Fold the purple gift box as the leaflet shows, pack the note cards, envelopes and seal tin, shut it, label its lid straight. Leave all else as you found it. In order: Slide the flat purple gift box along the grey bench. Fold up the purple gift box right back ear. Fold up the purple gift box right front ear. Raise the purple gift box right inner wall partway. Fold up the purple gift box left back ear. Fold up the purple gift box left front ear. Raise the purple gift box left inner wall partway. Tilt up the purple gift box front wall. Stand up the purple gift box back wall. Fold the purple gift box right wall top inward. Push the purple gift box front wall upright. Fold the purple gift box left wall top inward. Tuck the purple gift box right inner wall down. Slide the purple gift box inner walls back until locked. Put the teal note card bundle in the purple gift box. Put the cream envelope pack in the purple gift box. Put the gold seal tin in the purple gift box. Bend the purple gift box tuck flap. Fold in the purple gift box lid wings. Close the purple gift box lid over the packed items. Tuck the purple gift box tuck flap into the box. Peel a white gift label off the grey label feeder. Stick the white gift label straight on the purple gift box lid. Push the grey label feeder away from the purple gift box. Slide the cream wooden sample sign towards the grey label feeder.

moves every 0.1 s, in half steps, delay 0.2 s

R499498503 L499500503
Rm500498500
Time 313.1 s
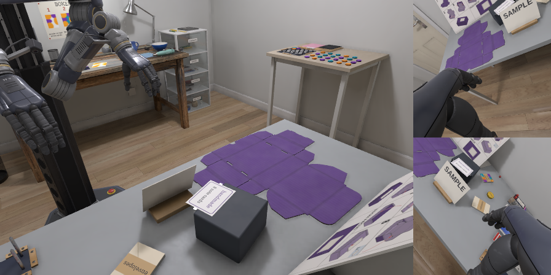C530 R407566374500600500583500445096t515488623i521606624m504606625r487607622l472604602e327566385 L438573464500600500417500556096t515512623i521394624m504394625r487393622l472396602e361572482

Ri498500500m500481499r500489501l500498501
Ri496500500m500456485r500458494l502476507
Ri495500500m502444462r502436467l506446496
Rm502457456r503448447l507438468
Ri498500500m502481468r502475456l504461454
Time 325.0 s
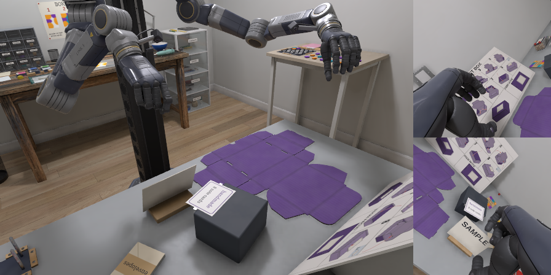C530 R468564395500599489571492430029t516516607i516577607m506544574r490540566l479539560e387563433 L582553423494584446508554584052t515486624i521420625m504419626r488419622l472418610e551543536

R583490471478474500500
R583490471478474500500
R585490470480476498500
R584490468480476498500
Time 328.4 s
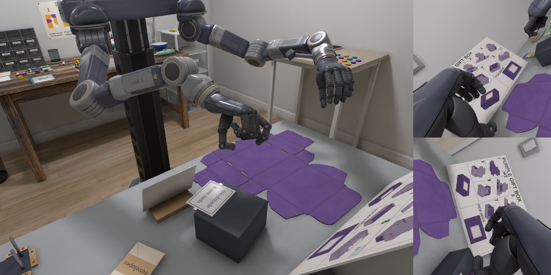C530 R518582374515586452594473480029t516516607i516577607m506544574r490540566l479539560e415568425 L582576423494584446509554584052t515486624i521420625m504419626r488419622l472418610e550565536

R498538501e502540499 L498538501e500540494
R496534502e504538498 L499534503e500538494
R496524502e504530498 L496522502e502530495
R498508501 L496508502
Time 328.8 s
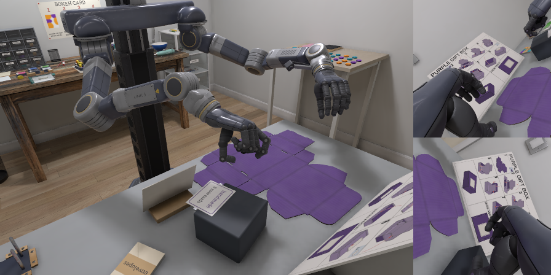C530 R518591374515586452594473481029t516516607i516577607m506544574r490540566l479539560e415577425 L582585423494584446509554584052t515486624i521420625m504419626r488419622l472418610e550574536

hold
hold
hold
hold
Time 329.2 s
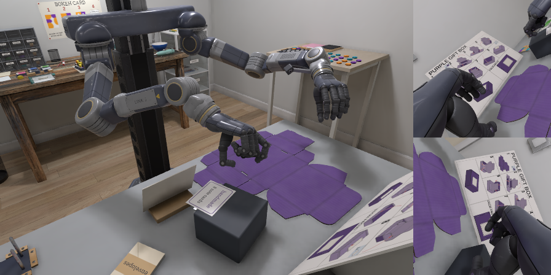C530 R518592374515586452594473481029t516516607i516577607m506544574r490540566l479539560e415578425 L582586423494584446509554584052t515486624i521420625m504419626r488419622l472418610e551576537

R502536499 L500536500
R505572496 L500572500
R506588493 L502588499
R506582493 L503582501
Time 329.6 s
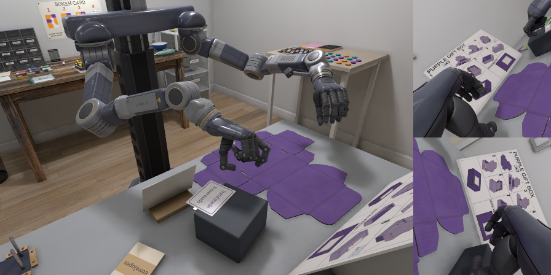C530 R519600373515586452594473480029t516516607i516577607m506544574r490540566l479539560e415582426 L582594423494584446509554584052t515486624i521420625m504419626r488419622l472417610e549580536

R502566499 L499566503e486524493
R498548505 L496546506e492516497
R490530513502498499500 L488528513504504498500e497508503
R481518523504492500500 L479520524509510496500
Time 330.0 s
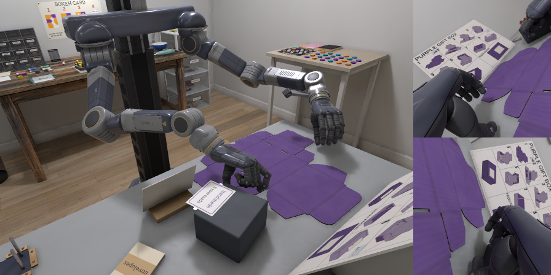C530 R520614373515586452594473481029t516516607i516577607m506544574r490540566l479539560e415588430 L582609423494584446509554584052t515486624i521420625m504419626r488419622l472417610e546586535

R471508535507484501500e465510499 L468514532516516496500
R462508544512480502500e456510498 L461512542522518495500t501505501
R458508550512478504500e455512501 L456510546524520495500t502508502
R458506551512478504500 L454510547524522495500t502510502
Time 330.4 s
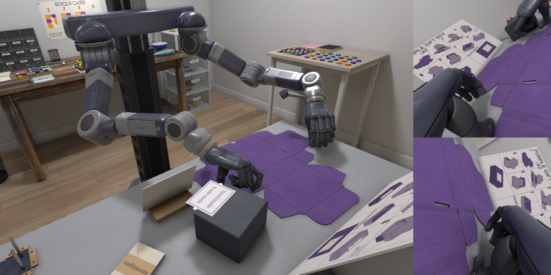C530 R515616378519588457596474487028t515518606i516577607m506544574r490540566l479539560e411590430 L578611429492588453517547586045t514480623i521420625m504419626r488419622l472418610e546586538

R460506551514478503500t502497501 L456512546526522494500t502512501
R460506551514478503500t503497501 L458512545524522495500t503514501
R461506548514478503500t503496501 L463512541520518496500t504515501
R464508545514478503500 L469514534516514498500t504515501
